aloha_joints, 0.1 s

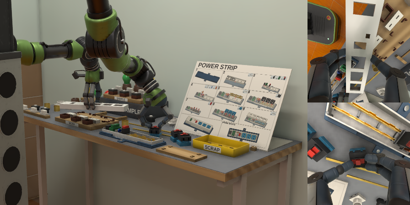R joints -9 18 59 -41 -79 -81, 564 -214 35, 0 0 -100, -17 99 0, 23, tips 0 -20 128, 12 21 130, -12 21 131. L joints -23 11 81 -24 -59 -141, 565 52 107, -1 0 -100, 99 16 -1, 51, tips 0 34 145, 12 -34 146, -12 -34 146. Torso joints 779. Base. Camera -957 -877 444, 90 40 -18, 40 -92 0
[-0.410, 0.190, 1.409, -0.416, -1.030, -2.456, 0.41, 0.000, 0.034, 0.145, 0.012, -0.034, 0.146, -0.012, -0.034, 0.146, -0.164, 0.314, 1.022, -0.717, -1.387, -1.421, 0.19, 0.000, -0.020, 0.128, 0.012, 0.021, 0.130, -0.012, 0.021, 0.131, 0.779, 0.000, 0.000, 0.000]

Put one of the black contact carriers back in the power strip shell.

[-0.410, 0.191, 1.410, -0.416, -1.031, -2.456, 0.29, 0.000, 0.000, 0.134, 0.012, -0.005, 0.136, -0.012, -0.005, 0.137, -0.164, 0.313, 1.027, -0.714, -1.390, -1.423, 0.07, 0.000, -0.016, 0.127, 0.012, 0.017, 0.129, -0.012, 0.016, 0.129, 0.779, 0.000, 0.000, 0.000]
